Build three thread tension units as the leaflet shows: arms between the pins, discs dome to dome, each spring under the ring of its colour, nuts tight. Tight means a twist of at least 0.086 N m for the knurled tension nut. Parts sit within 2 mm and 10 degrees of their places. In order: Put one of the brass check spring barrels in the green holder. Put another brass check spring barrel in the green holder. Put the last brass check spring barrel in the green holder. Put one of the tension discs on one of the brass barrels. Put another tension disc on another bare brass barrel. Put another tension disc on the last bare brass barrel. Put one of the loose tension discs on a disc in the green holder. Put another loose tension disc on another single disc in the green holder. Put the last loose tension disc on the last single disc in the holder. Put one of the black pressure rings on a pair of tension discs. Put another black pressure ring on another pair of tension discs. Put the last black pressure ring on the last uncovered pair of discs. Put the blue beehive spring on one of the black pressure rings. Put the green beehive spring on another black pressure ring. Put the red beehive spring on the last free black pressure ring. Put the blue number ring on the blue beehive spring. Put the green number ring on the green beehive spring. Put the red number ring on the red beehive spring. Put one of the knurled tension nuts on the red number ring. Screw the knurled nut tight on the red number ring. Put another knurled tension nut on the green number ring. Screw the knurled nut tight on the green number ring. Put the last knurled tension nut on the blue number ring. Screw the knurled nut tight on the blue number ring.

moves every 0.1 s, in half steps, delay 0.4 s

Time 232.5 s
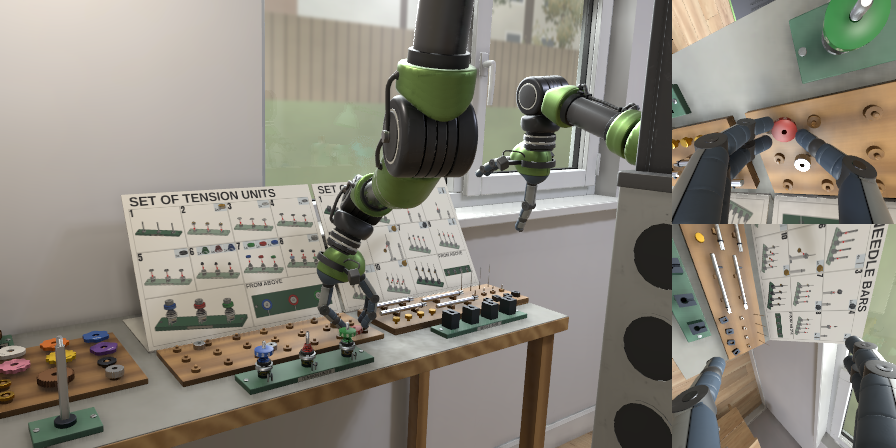C511 R590543559472572564460431560126t500425646i512574647m488574647e635508458 L510598515522597508405523479021t500519645i512482646m488482647e530508435

Lt500495500i500499500m500500499
Lt500499499i500502499m500503499
L499498498t500496498i500504498m500506498
L499494498t500493496i500507497m500509497
L497488497t500492496i500508497m500509497
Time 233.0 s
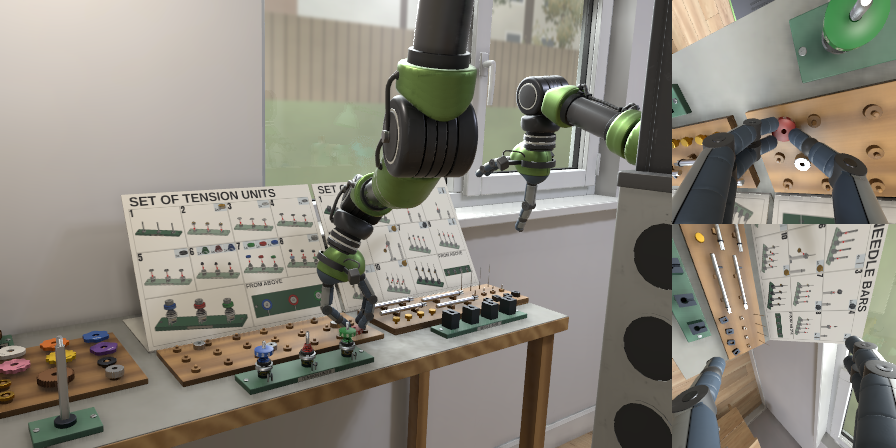C511 R590543559472572564460431560126t500425646i512574647m488574647e635508458 L510598515522597508405523479010t500513646i512486647m488486647e530508435

L497478497
L493464492501500502500
L490450480497500505500t500491497
L480442462497500509500i500507498
L469442438496500514500
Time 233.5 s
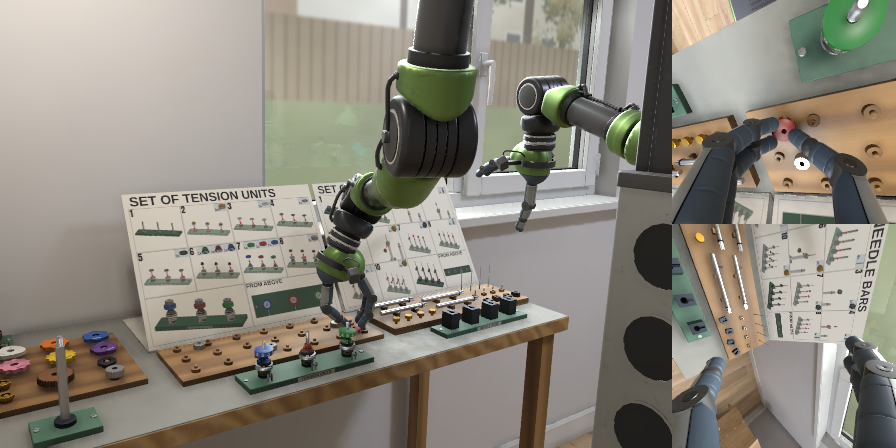C511 R590543559472572564460431560126t500425646i512574647m488574647e635508458 L510596515522597508405523480010t500514645i512486646m488486647e530508434

L459450416494500516500
L450460402494500516500
L445470393494500516500
L442480390494500516500
L446486395492500517500
